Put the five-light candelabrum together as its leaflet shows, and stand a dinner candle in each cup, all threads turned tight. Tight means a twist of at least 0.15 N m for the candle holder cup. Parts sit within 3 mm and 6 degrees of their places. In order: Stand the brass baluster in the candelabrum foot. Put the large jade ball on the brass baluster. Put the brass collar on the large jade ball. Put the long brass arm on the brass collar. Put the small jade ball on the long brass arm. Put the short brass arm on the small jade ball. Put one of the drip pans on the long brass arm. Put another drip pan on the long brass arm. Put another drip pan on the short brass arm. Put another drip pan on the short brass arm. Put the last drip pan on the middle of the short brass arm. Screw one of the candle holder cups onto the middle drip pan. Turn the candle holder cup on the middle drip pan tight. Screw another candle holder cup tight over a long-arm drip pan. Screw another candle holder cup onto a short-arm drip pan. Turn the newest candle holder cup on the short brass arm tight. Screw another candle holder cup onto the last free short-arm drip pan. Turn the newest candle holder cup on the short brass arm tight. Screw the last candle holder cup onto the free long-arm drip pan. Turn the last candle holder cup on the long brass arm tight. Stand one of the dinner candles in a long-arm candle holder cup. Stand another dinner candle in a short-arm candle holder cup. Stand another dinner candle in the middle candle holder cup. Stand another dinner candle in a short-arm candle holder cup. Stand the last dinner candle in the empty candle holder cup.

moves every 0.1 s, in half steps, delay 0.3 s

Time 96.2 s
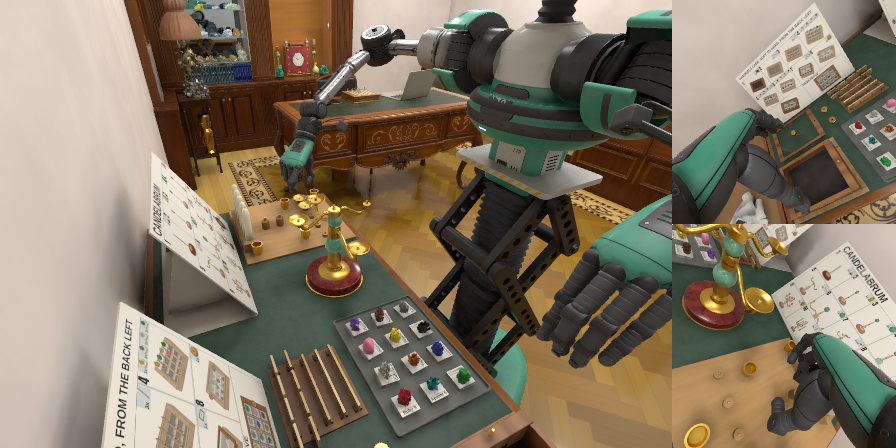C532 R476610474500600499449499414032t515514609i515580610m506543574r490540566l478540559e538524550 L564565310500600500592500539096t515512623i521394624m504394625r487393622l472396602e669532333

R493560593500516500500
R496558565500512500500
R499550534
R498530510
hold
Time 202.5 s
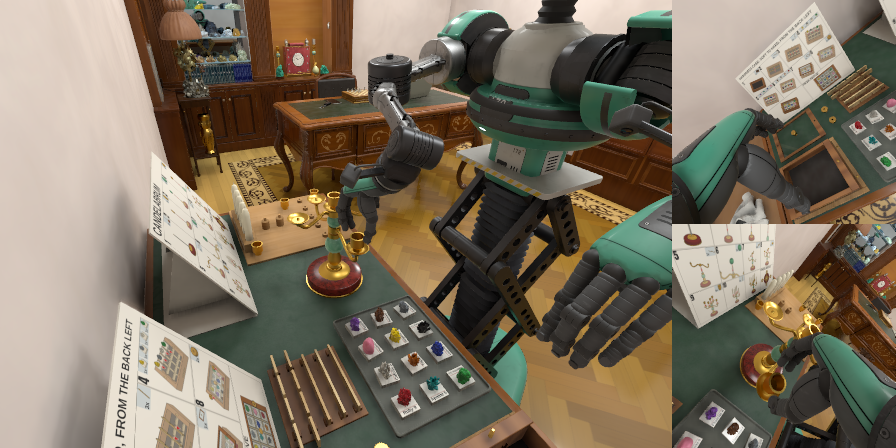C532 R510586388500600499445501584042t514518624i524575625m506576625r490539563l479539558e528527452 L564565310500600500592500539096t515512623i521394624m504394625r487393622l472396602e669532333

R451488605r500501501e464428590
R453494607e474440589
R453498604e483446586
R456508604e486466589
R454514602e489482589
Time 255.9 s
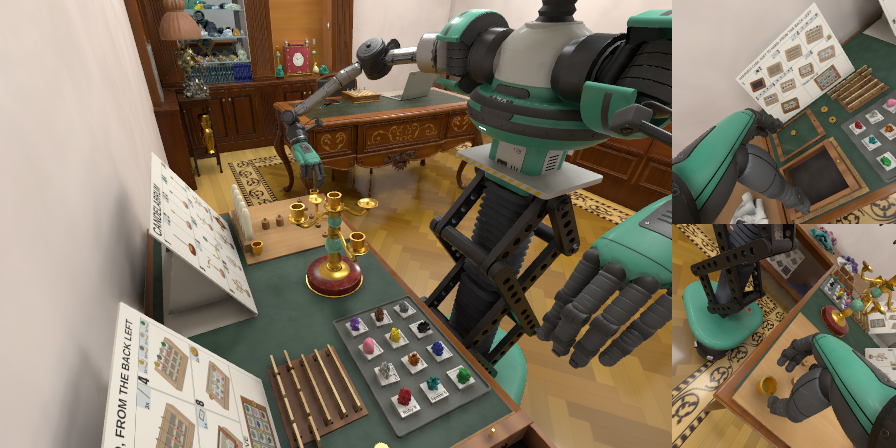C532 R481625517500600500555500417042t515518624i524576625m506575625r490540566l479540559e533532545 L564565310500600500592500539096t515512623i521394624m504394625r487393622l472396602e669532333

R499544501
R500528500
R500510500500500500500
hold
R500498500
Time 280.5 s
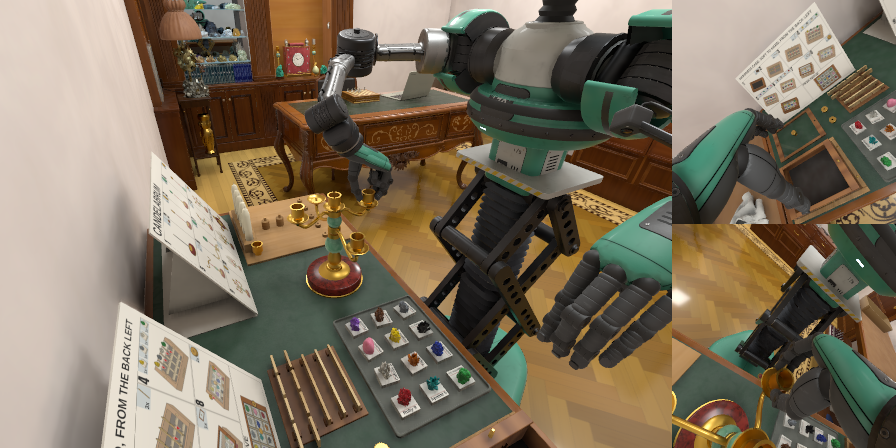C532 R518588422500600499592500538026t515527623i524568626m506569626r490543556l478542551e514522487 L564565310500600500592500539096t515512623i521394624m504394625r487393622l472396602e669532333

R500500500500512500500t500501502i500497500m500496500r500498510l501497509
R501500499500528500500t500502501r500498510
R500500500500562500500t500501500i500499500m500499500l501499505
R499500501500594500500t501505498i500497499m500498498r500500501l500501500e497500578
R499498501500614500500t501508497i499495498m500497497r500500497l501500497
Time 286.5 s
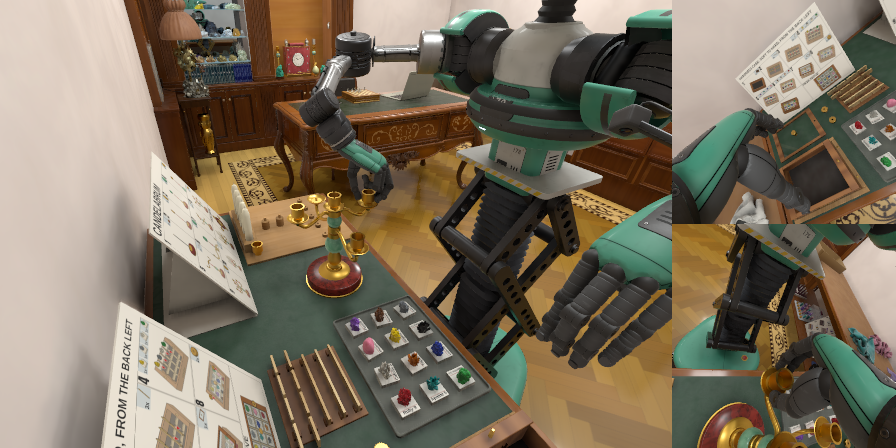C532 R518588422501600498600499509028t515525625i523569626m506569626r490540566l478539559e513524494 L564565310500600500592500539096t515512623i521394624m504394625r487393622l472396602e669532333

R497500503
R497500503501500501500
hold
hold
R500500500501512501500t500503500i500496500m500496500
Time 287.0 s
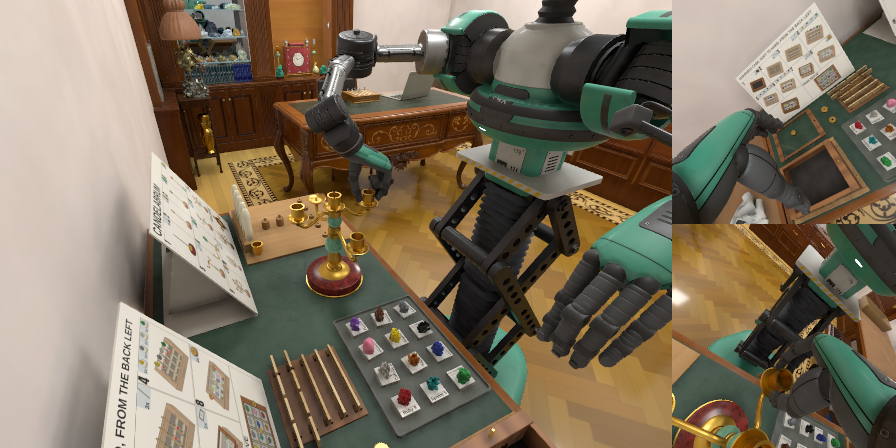C532 R518588422501600499593500538028t515525625i523569626m506569626r490540566l478539559e514523487 L564565310500600500592500539096t515512623i521394624m504394625r487393622l472396602e669532333

R499500501501528501500t500505499i500497499m500497499
R499500504500562500500t500502500i500497500m500498500e496498548
R500500503499594501500t500503499i500497499m500498499
R500500503499614501500t501507498i500495499m500495498r500500498l501500498e502496600
R500500503499618501500t501509498m500494498r500500497
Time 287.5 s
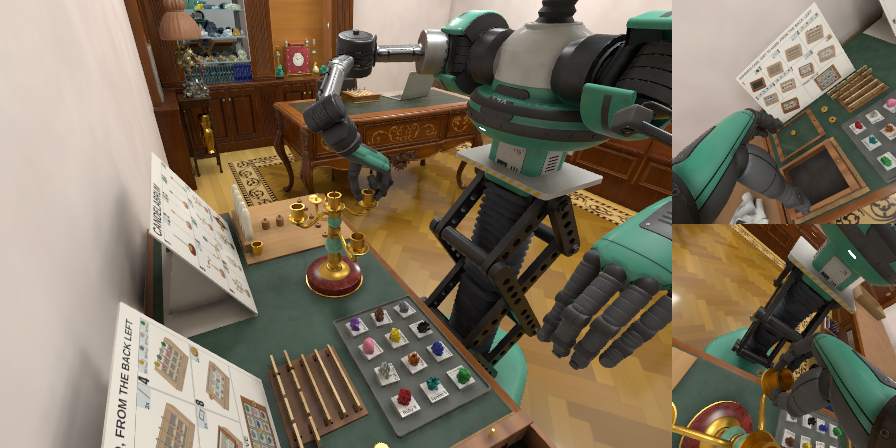C532 R518588422500600500598500518024t515528624i524567625m506567626r490540566l478539559e513523491 L564565310500600500592500539096t515512623i521394624m504394625r487393622l472396602e669532333

R499498501500618500500l501501497e518482605
R499498501499616499500t502508498i499496499r500500497
R500498500497608500500r500500497l500500498e525468581
R501500501499600501500l500500498e522452557
R501500501499590501500i499495499r500500497l500500498
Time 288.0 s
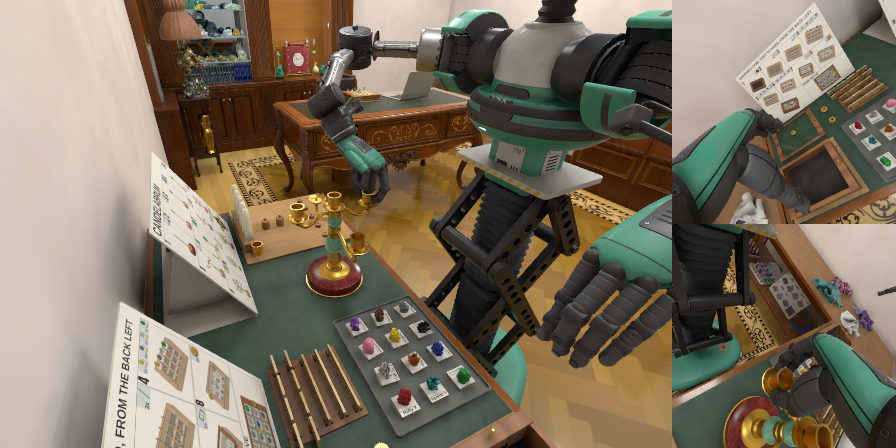C532 R518588422500600501568500427022t515529624i524566625m506567625r490540562l479540556e516520516 L564565310500600500592500539096t515512623i521394624m504394625r487393622l472396602e669532333

R499498501499578501500e517440517
R501500501500568500500r500501497l500501498e510462504
R501500501500566500500e505496511
R503500500500572500500e498544516
R501500501500580500500t500507499r499501499l500501498
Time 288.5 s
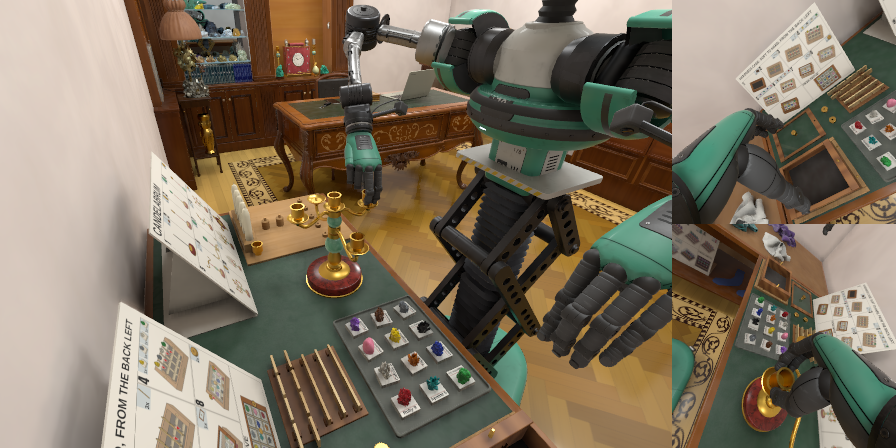C532 R518588422500600500500500400022t516529624i524566626m506567626r491540558l479540553e521508524 L564565310500600500592500539096t515512623i521394624m504394625r487393622l472396602e669532333

R499498501500590500500
R500498500501602501500
R500500500501612501500t500506498m500495498r500501499
R499500499501616501500t499504499i499496499r500502499e469514393
R497500500501616501500m500496499r500501500l500500501
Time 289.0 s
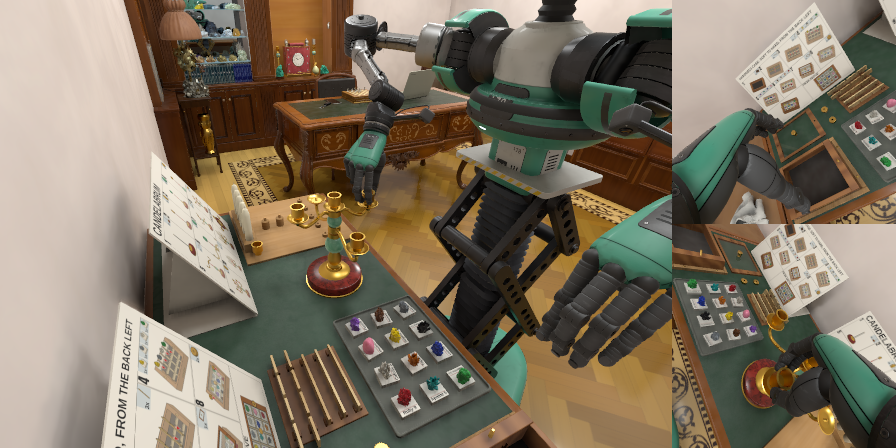C532 R519588422501600500434501425022t516529624i524566626m506567626r490542557l478542551e518516522 L564565310500600500592500539096t515512623i521394624m504394625r487393622l472396602e669531333

R499498501501618501500t499505499m500495499r500500501e484518382
R500498500501618501500t500507498e493516387
R500500500503616500500e503480388
R501500501503602500500t500506498m500496498e510460407
R500498503501562501500t500505499
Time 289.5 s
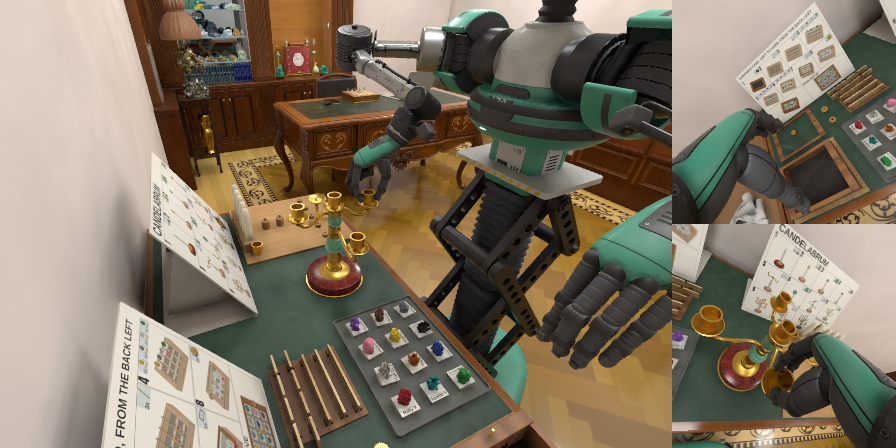C532 R519589422501600499401501517023t515528624i524565625m506567626r490542557l478542552e513521495 L564565310500600500592500539096t515512623i521394624m504394625r487393622l472396602e669532333

R501498501501524501500
Rt501507499i499496499m500495498
Rt502508498m500494498
R501498501500496500500t501505499i499497499m500496499e501484501
R501498501500484500500t500501500i500499500m500499500e501472507
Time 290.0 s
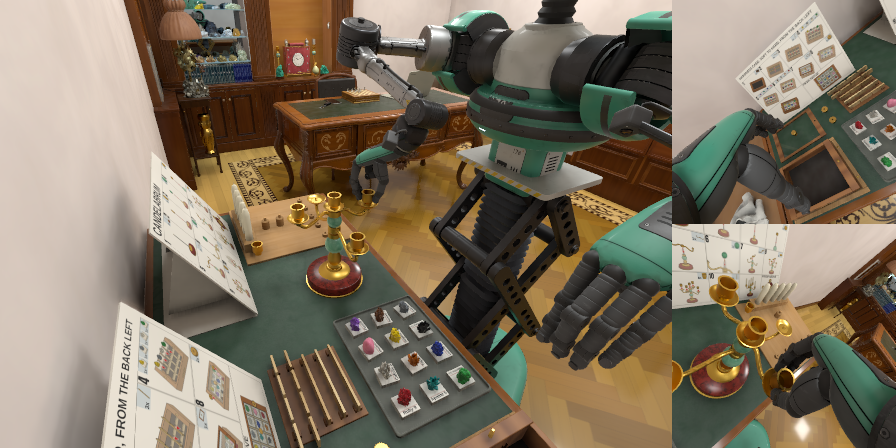C532 R519589421500600500421500561023t515528624i524565625m507567625r490542557l478542552e515516483 L564565310500600500592500539096t515512623i521394624m504394625r487393622l472396602e669532333

R500498503499464499500t499499500i500501500m500501500e501460516
R500500503499432499500t499499500i500502500m500502500
R500496503499402499500t499498500m500502500
R501500504500388500500
R500500503500386500500
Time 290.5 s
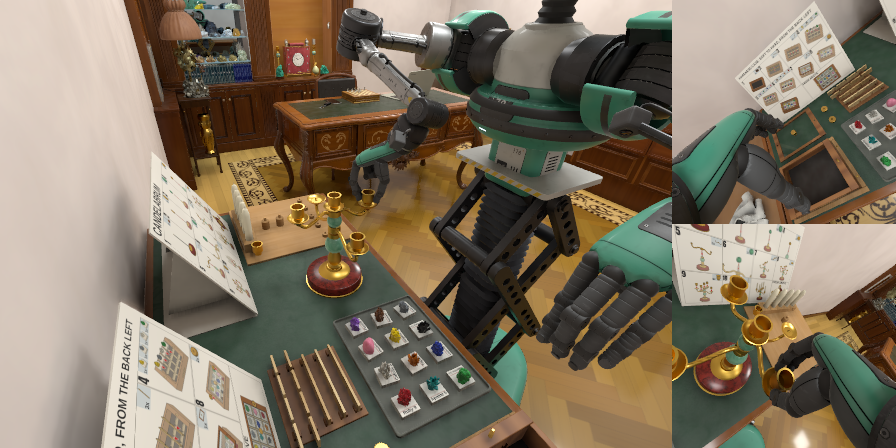C532 R519588422501600499408501539026t515527624i524567626m507568626r490542557l478542552e515510486 L564565310500600500592500539096t515512623i521394624m504394625r487393622l472396602e669532333

R500500500499386499500i500501500e512488613
R500498500499384499500r500500502l500499502
R501498501497384500500r500500504l500498504e526490605
R501498501497390500500m500499500l500500503
R499498501497410500500r500500503l501499504
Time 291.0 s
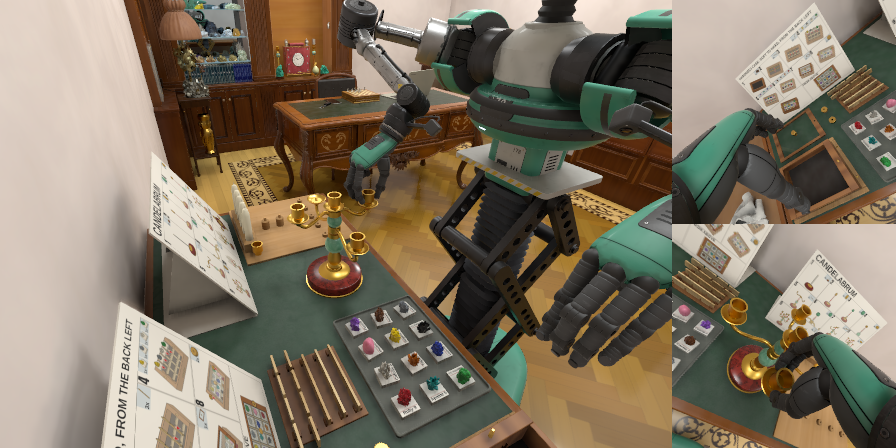C532 R519589422501600501417501445028t514526624i524568626m507569626r490542558l478542552e517506511 L564565310500600500592500539096t515512623i521394624m504394625r487393622l472396602e669532333

R497498500499428499500l501499503e514470514
R500500500499438499500r500500502
R499498499499442499500e504478493
R497498500499444501500t501500500m499499499r500499501l500500501e497518506
R497498500499446501500r500499501e491556520
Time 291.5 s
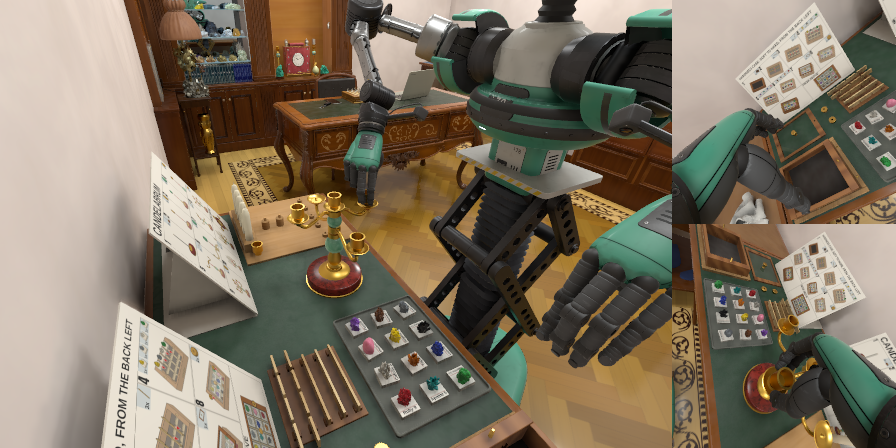C532 R519588422501600500478500402028t514525624i524569626m507569626r490542562l479539558e521500521 L564565310500600500592500539096t515512623i521394624m504394625r487393622l472396602e669532333

R499500501499446499500e488576520
R499500501500438500500m500501500r500499501e487580507 Le500500500
R499500501500418500500r500499501l501500501
R500500500500400500500r500500502
R500498497499390499500r500500502
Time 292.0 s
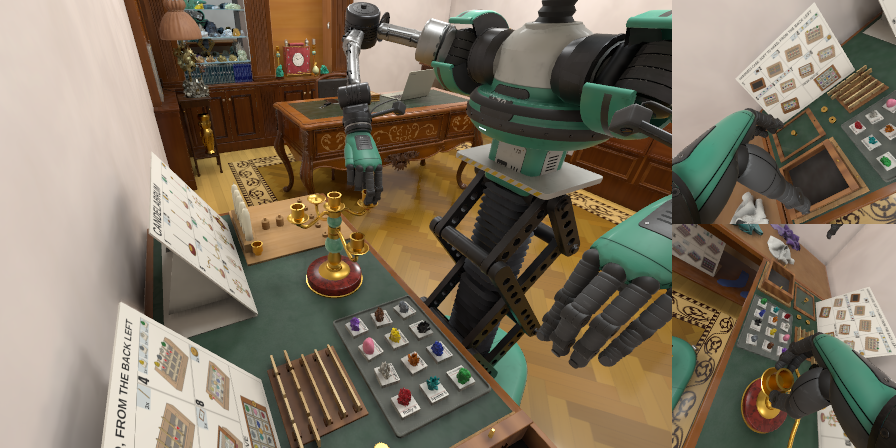C532 R518588422500600500526500403028t515525624i524569626m506568625r490541564l478539558e519512523 L564565310500600500592500539096t515512623i521394624m504394625r487393622l472396602e669532333

R500500497499386499500e476526412
R500500500500384500500
R500500500500384500500e488508398
R499500499501386501500
R499502499501396501500e502488407
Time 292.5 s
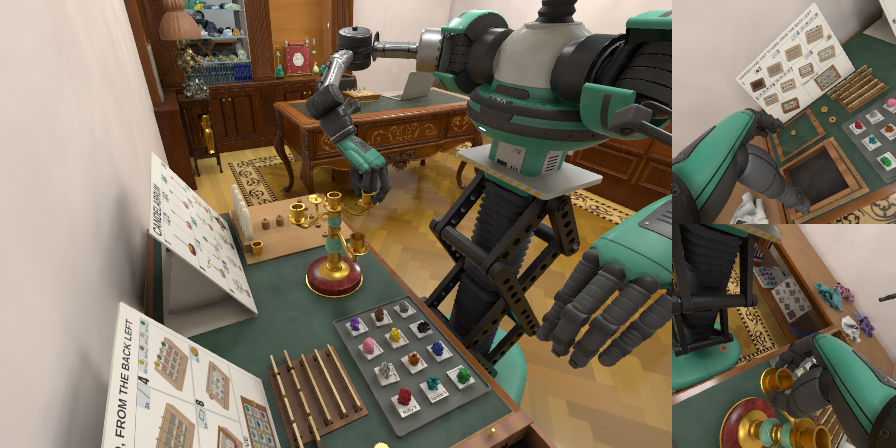C532 R518588422500600499593500463028t515525624i524569626m506569625r490541566l479539559e514523506 L564565310500600500592500539096t515512623i521394624m504394625r487393622l472396602e669532333

R500502500501434501500
hold
R499500504501496501500
hold
R499500501501502501500t500503500i499496500m500497500
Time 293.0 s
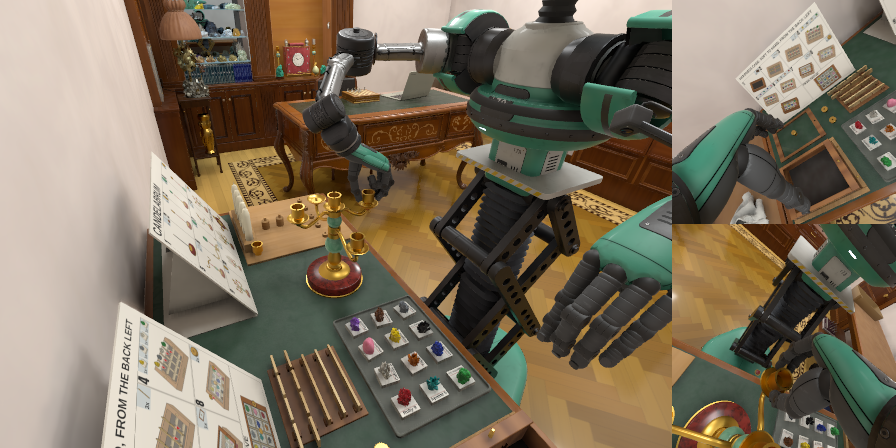C532 R518588422501600499595500531028t515525624i524569626m506569625r490541566l479539559e513522489 L564565310500600500592500539096t515512623i521394624m504394625r487393622l472396602e669532333

R500500500501512501500i499498500m500499500
R500500500501530501500t500507498i499496499m500497499r500500498l500500499
R500500503500566500500t500509498i500496499m500496499r500500497l500500497e498496555
R499500504500598500500
R499498504499614501500t502508498i499496499r500500497l501500497e507490605
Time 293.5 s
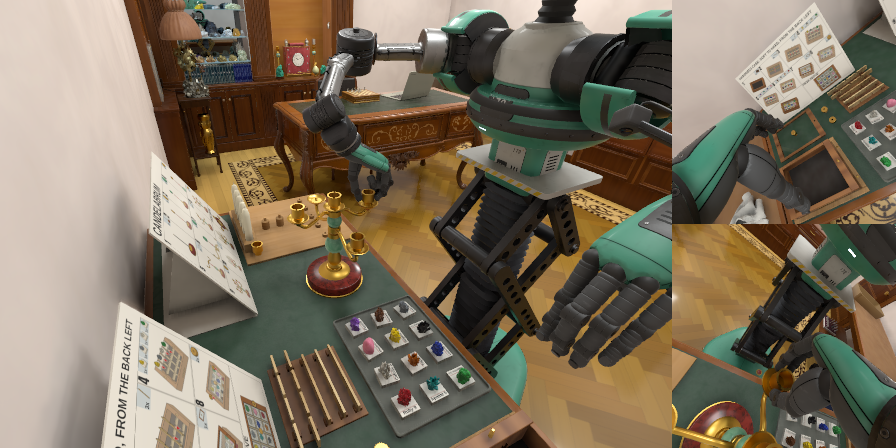C532 R518588422500600500597500523024t515528624i523566625m506568625r490541566l479539559e513522490 L564565310500600500592500539096t515512623i521394624m504394625r487393622l472396602e669532333

R501498504499618501500i499495499m500496499r500500497
R501498501499620501500t504507499r500500497l501501498e521480602
R500498500497616500500m500494498r500500497l500500498
R497498497497604500500e524460568
R499500499500592500500t503507498i499497499r500501497l500500498e522440540
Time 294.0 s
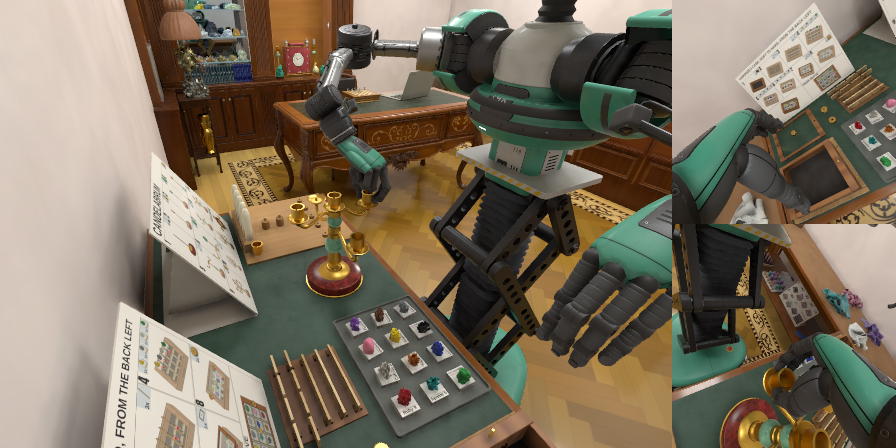C532 R518588423499600501576501435021t514530624i524564625m506569626r490540561l479540555e516519514 L564565310500600500592500539096t515512623i521394624m504394625r487393622l472396602e669532333

R496498499499584501500
R496498499499574501500t502505498i499498499l500501498
R499498501499564501500t502506499i499496499r499501498e511458503
R501498501500560500500l500501499e504496507
R500500500500566500500r499501499l500501499e497542517
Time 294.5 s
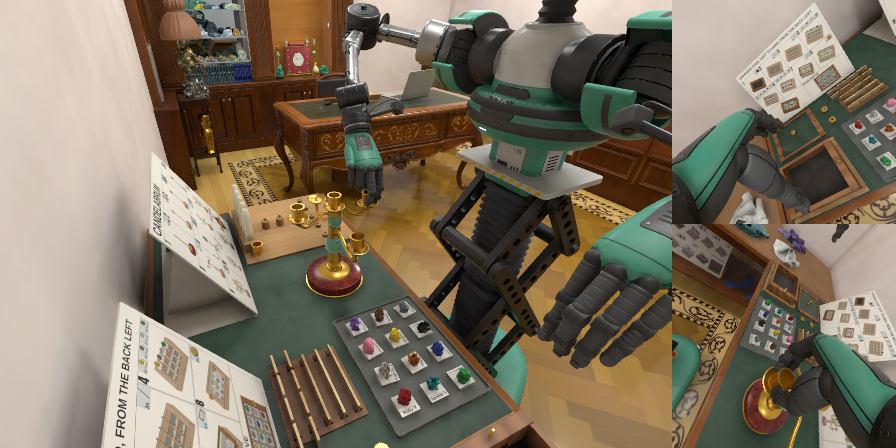C532 R518588423500600500507500400022t515529624i524566625m506568625r491541558l479540552e521506523 L564565310500600500592500539096t515512623i521394624m504394625r487393622l472396602e669532333

R497500500501580501500r500501499e490572513 Le500498500
R496498501500594503500t502507498m499493498e486576494
R496498501499606501500
R497498500499608501500t501506498
R497498500500576503500e479506435
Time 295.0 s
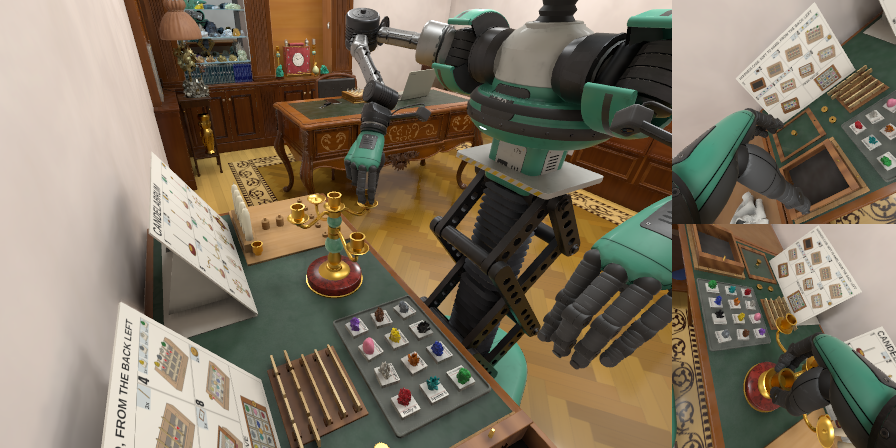C532 R519588422501600500447501415021t516530624i524565625m506569625r490543556l478542551e519515524 L564565310500600500592500539096t515512623i521394624m504394625r487393622l472396602e669532333

R500498500501534501500t502506499m500496498
Rt504508498
hold
hold
R499500501500512500500
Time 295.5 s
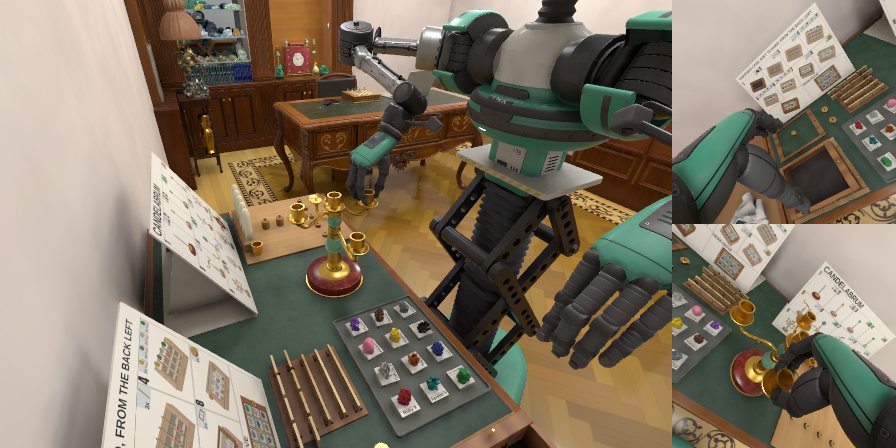C532 R519588422501600499412500453022t515529624i524565625m506567625r490543556l478542551e516519514 L564565310500600500592500539096t515512623i521394624m504394625r487393622l472396602e669532333

R499500501500528500500t501516495i498491497m500491497r500500501l500500501
R499500501501552499500t503528489i497485495m500485494r500500502
R499500501501574499500t504535484i497482493m499482492r500500501e489510425
R499498501503588500500i497483494m499482492
R500498503501592501500t507534485r500501499e497508408
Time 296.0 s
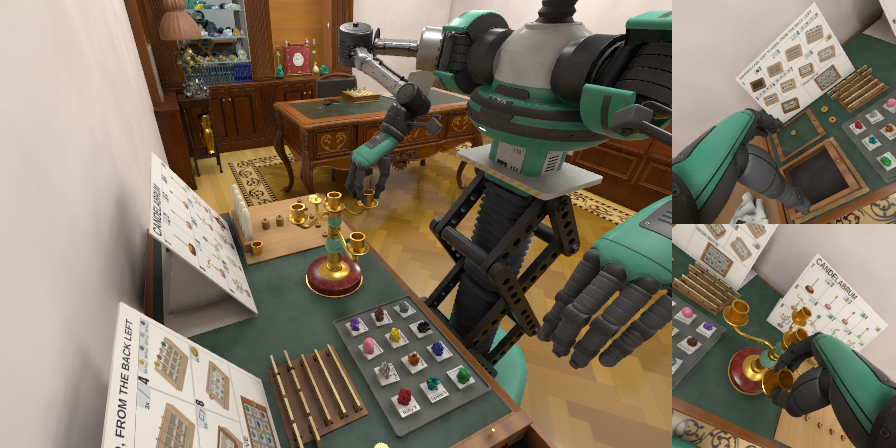C532 R519589422501600499405501470020t515530624i524564625m506567625r490542557l478542551e514520509 L564565310500600500592500539096t515512623i521394624m504394625r487393622l472396602e669532333

R500500503503590500500t509532486i497485495m500483493l500500499e503480411
R500498506503584500500t511530488i497487495m500484493e508454420
R500498506503556500500t513527490i497489496m500485494e508462448 Le500506500
R501498504500526500500t514524491i496491497m499487495
Rt515522493i497492498m499489496
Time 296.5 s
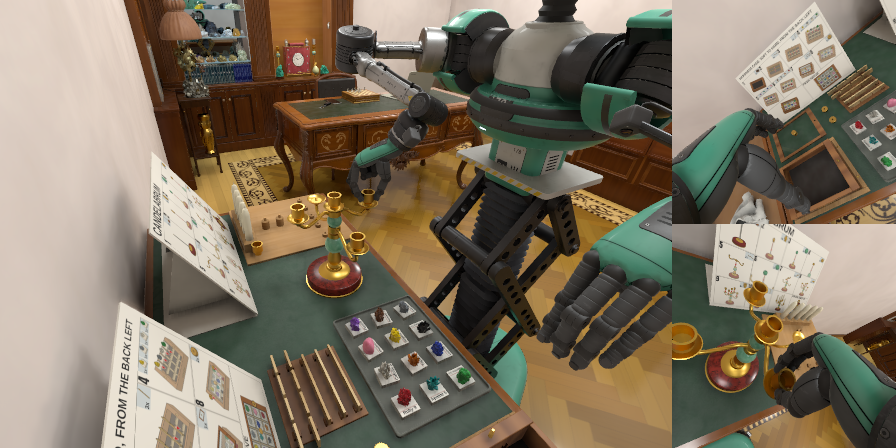C532 R519589421501600499410501543018t509531623i525562624m506567625r490543556l478542551e514518487 L564565310500600500592500539096t515512623i521394624m504394625r487393622l472396602e669531333

R503498506501502499500t516520494i497493498
Rt516519494
Rt511514496i498494498m499492497
Rt503505499i499498499m500497499e501488499
R501498504t498500500i500499500m500501500
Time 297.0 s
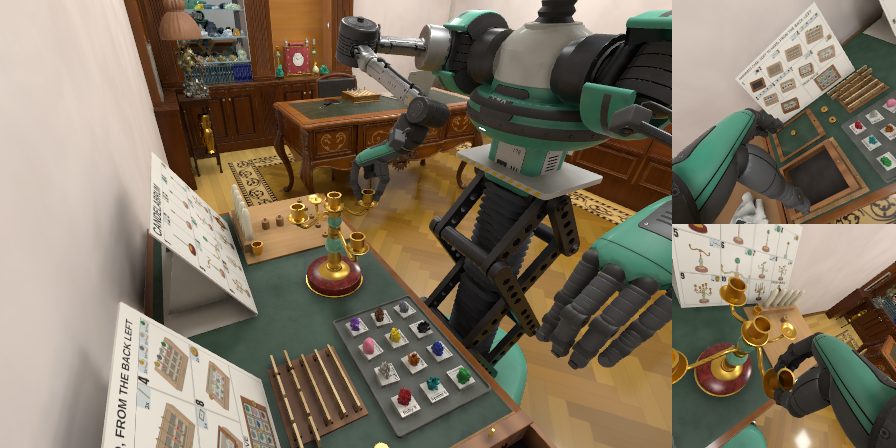C532 R519589422500600499415500552020t511530624i525564625m507567625r490543556l478542551e514516484 L564565310500600500592500539096t515512623i521394624m504394625r487393622l472396602e669532333

R501496504t498499500i500501500m500501500e503478497
Rt499499500i500501500m500502500e503482494
R501496501t500499500i500502500m500503500
R500496500t501494500i499505500m500506500r500499501l500499501
R500492500t503490500i499510500m500509500r500500503
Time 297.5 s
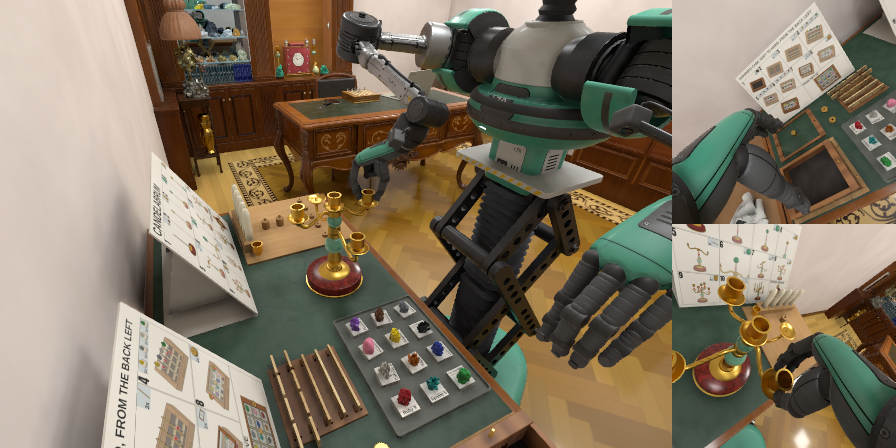C532 R519588422500600500415500553025t509527624i525566626m507568625r490543556l478542551e515512484 L564565310500600500592500539096t515512623i521394624m504394625r487393622l472396602e669532333

R500490500t504492500i499508500m500506500r500499504l501498505
R499470501t504496500m500501500r500499503l501499504
R490452501500494500500r500497504e500484520
R472460505503472497500r500498504l501500504
R453482509504448493500r500499505l501499504
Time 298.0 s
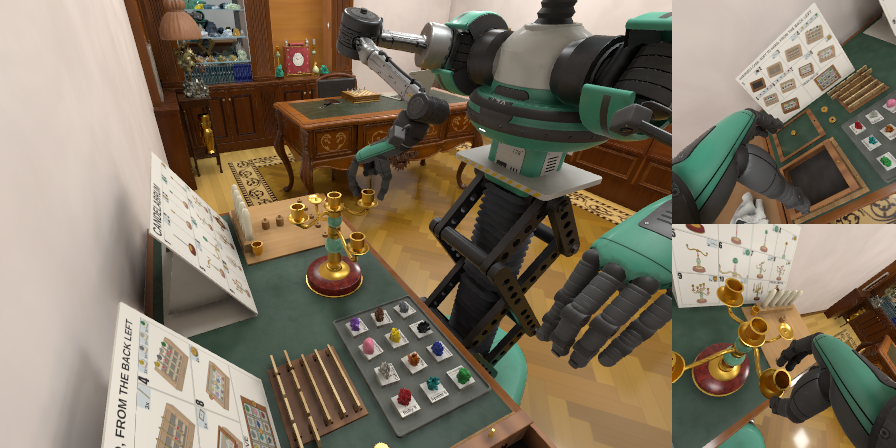C532 R519585422500600500415501553043t513518624i524576626m507577625r490542560l478540555e515511484 L564565310500600500592500539096t515512623i521394624m504394625r487393622l472396602e669533333

R442504512507432493500r500500502
R438512513507428493500r500500502
R436516512507428496500e504500574
R430520512507428496500e507502571
R419528514507432499500e509508564
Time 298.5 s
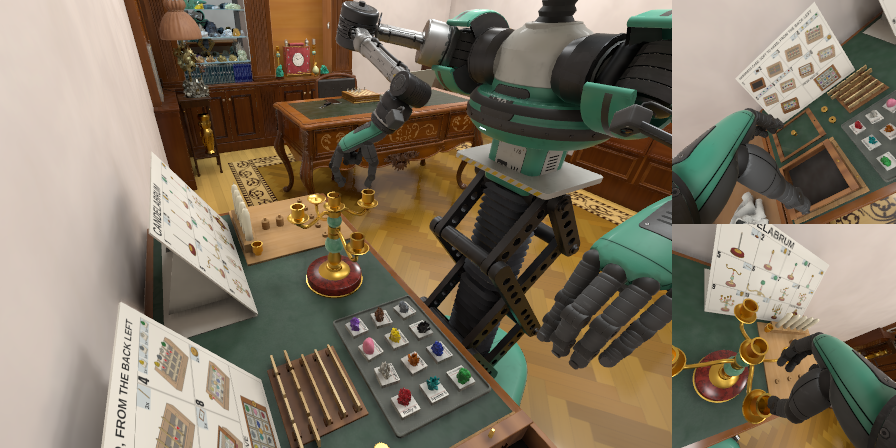C532 R508581424504600505401504512042t514518624i524576626m507575625r490540565l479539559e515508499 L564565310500600500592500539096t515512623i521394624m504394625r487393622l472396602e669532333

R409536518507434499500e507520557
R408542520507436499500e506522544
R412542518506434500500e506518535
R420554518507432502500e504524524
R422560517507432502500e500526511
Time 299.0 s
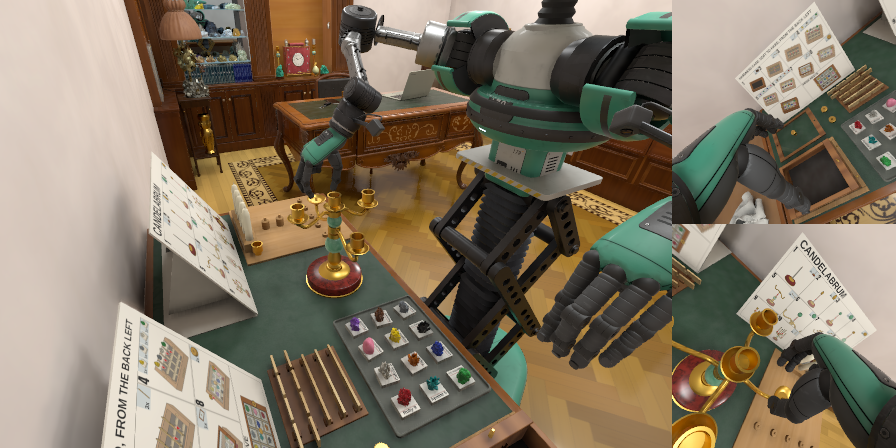C532 R487588428500599514411507455042t514518624i524576626m507575625r490540566l479539559e516511514 L564565310500600500592500539096t515512623i521394624m504394625r487393622l472396602e669532333

R422566517506438503500e496526496
R421572516503444503500
R423578516503448503500
R426580516503452503500
R428580514501456504500
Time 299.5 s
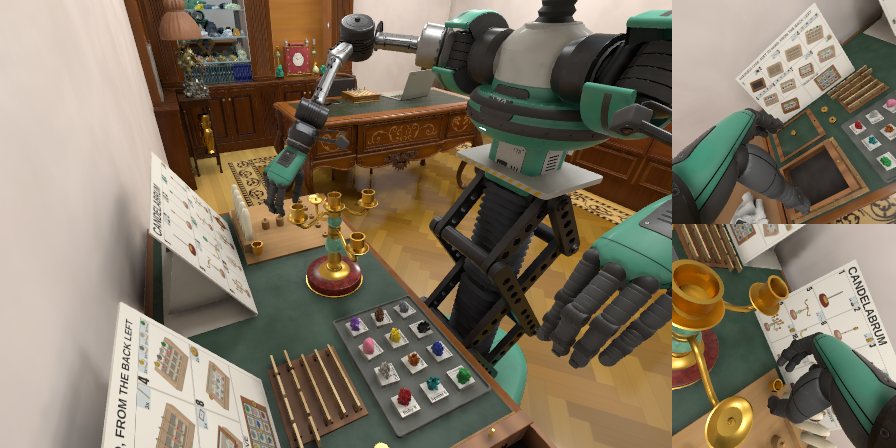C532 R466603433490598517448510415042t514518624i524576626m507575625r490540566l479539559e516517515 L564565310500600500592500539096t515512623i521394624m504394625r487393622l472396602e669532333

R433576512500458503500
R450562509500466503500
R467544507500474503500
R483522503
hold
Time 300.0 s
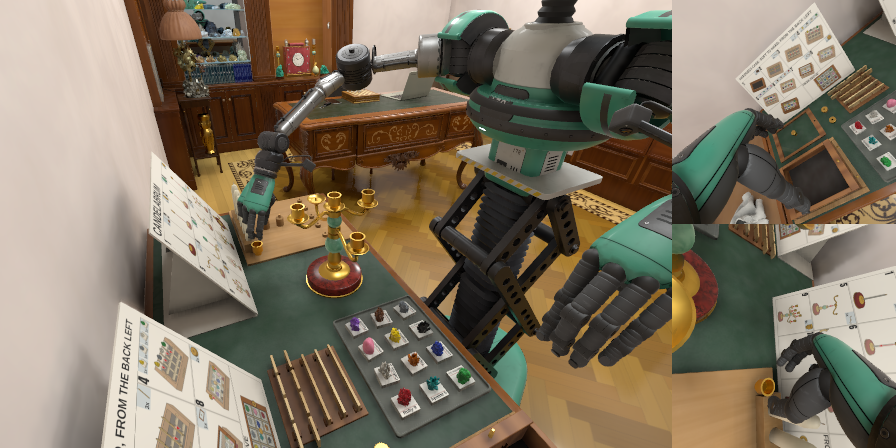C532 R448622437481597514483511402042t514518624i524576626m507575625r490540566l479539559e515537505 L564565310500600500592500539096t515512623i521394624m504394625r487393622l472396602e669532333

hold
hold
R501522501
R503544503
R503554503
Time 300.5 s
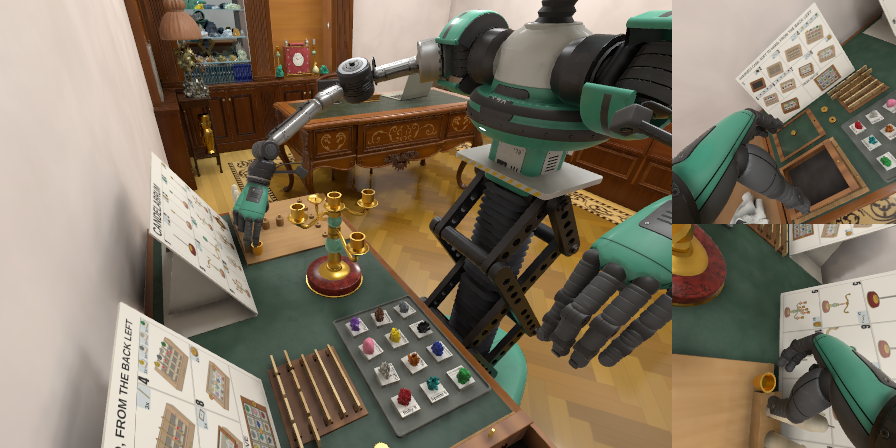C532 R446625437479597513488511401042t514518624i524576626m507575625r490540566l479539559e516541502 L564565310500600500592500539096t515512623i521394624m504394625r487393622l472396602e669532333

R501544501
R500526500
R501510499
hold
Rt500501500
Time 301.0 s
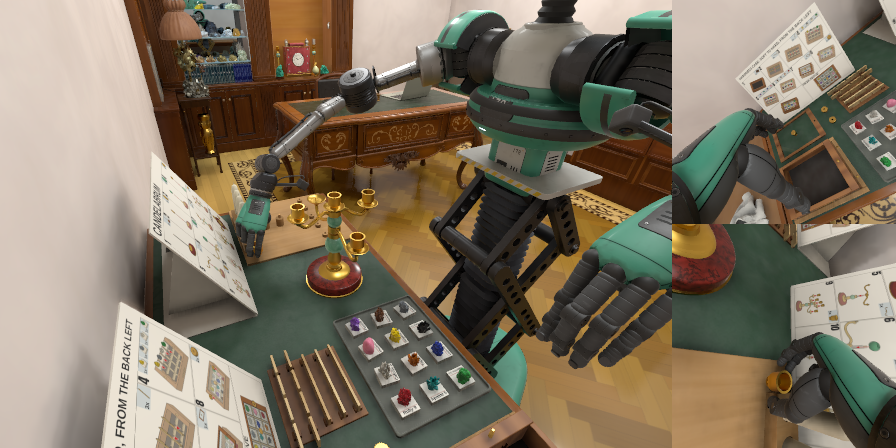C532 R447635438479597513488511401043t515518624i524576626m507575625r490540566l479539559e517548498 L564565310500600500592500539096t515512623i521394624m504394625r487393622l472396602e669532333

Rt500503500i500497500m500498500
Rt500508500i500491500m500492500
Rt500502500i500497500m500498500
Rt501513498i499494499m500495499r500500499l500501499
Rt502529492i498487497m499488496r500500497l500500498
Rt504542482i497479493m499480492l501500497
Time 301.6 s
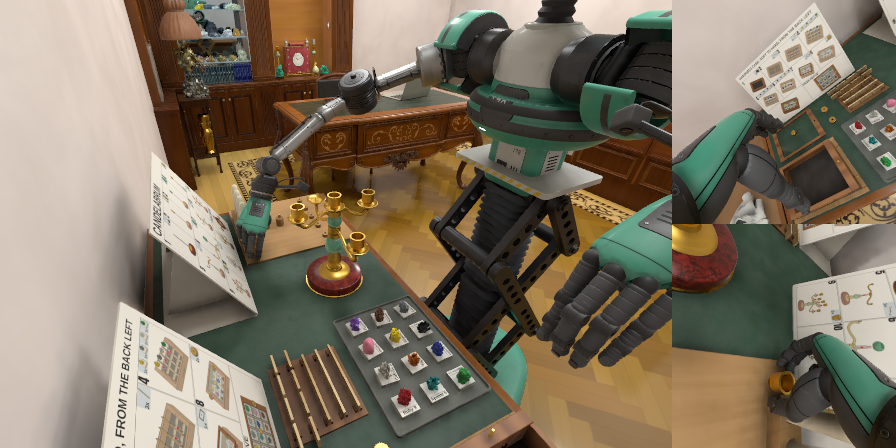C532 R447636438479597514488511401034t515521624i524570626m507571625r490540566l479539559e517548498 L564565310500600500592500539096t515512623i521394624m504394625r487393622l472396602e669532333

Rt503538481i498481493m499481492r500500497l501500497
Rt501530487i498483494m500482493r500500497
R500496500t499521492i499487496m500485495r500500497l500500498
R501472501t499518494i498489497m500486495r500500497l500500498
R503446503500496500500t499516494i498492497m500490496r500500497l500501498e491460528
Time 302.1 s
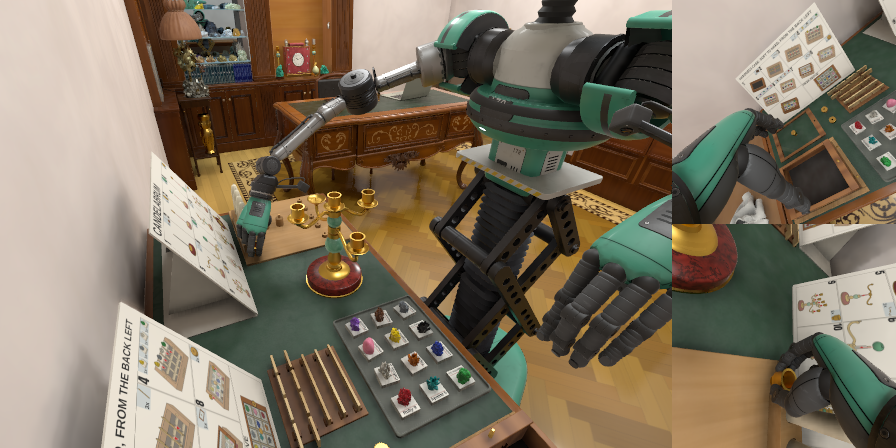C532 R447635438479597513488511401018t518533622i524565624m506568624r490540562l479539556e517548498 L564565310500600500592500539096t515512623i521394624m504394625r487393622l472396602e669532333

R514424503500478500500t499515495i498493498m500490497l500501498e491452539
R530416505500458500500t499514496i499494498m500491497r500501498l500501498e494458545
R542418506499440499500t499513496e499468545
R549420508499430499500t500514495m500490496l500501499
R554424507499426499500t500514496r499501499l500501499
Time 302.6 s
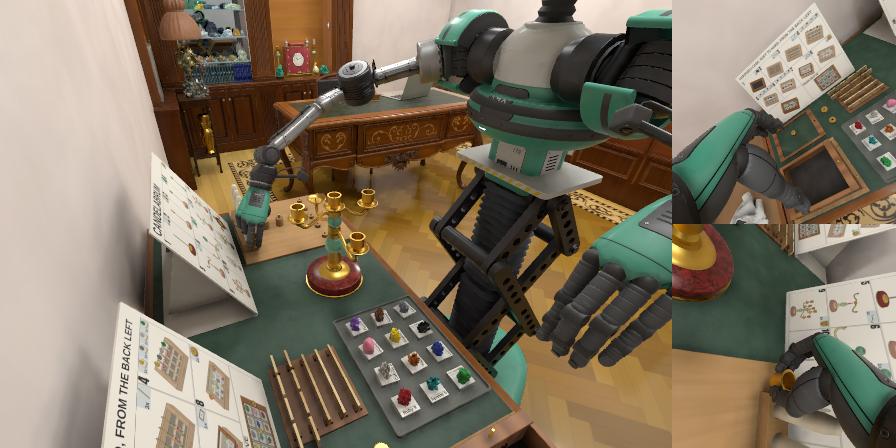C532 R448624438478597511497511401020t517531623i523564624m506567625r491540558l479540553e516539506 L564565310500600500592500539096t515512623i521394624m504394625r487393622l472396602e669532333

R554428507500424497500
R551436507500424497500t500517494i499493498m500489496r499501499
R548444506500424497500t500518494r500502499e496480490
R545452506499424499500e495478486
R545456506499424499500m499489496
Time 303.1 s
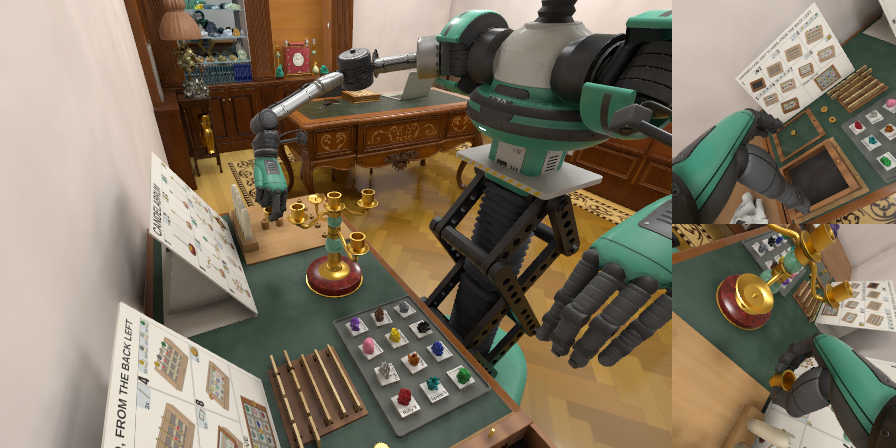C532 R461605439475597496555511417020t517530624i524564624m506567625r490541557l478541551e516534512 L564565310500600500592500539096t515512623i521394624m504394625r487393622l472396602e669532333

R547460505501426499500
R547460505501426499500
R547464505500424497500
R547466505500424497500e495482477
R548468504500428497500e496480482
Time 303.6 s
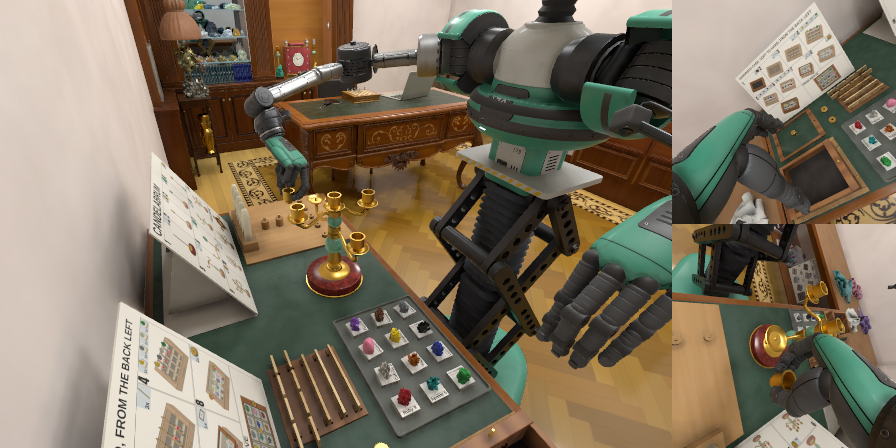C532 R473594440482597482594511467019t517531623i524564624m506567625r490543556l478541551e515530509 L564565310500600500592500539096t515512623i521394624m504394625r487393622l472396602e669532333

R548470504501434499500t501517494e497482489
R538478502501448499500e497488489
R524486502501466499500
R511492500500484497500
R504498501
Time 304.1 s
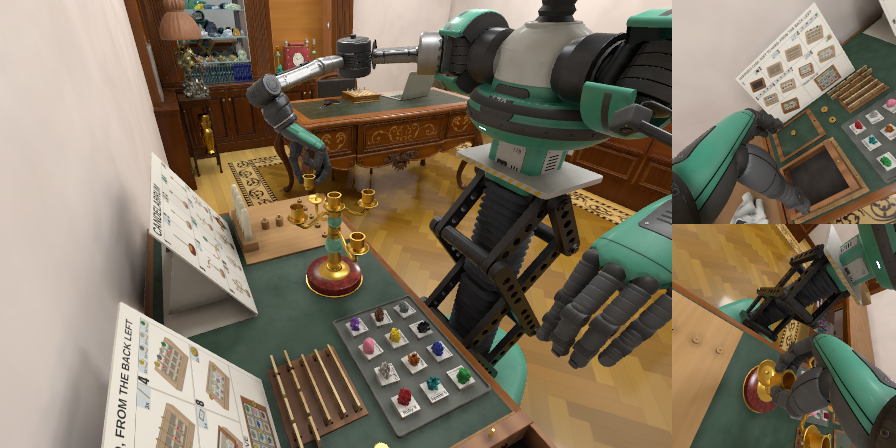C532 R485586441496597475595511528019t517531623i524564624m506567625r490543556l478541551e514526506 L564565310500600500592500539096t515512623i521394624m504394625r487393622l472396602e669532333

hold
R500500500500500500500
R500502500
R499520501
R497538503
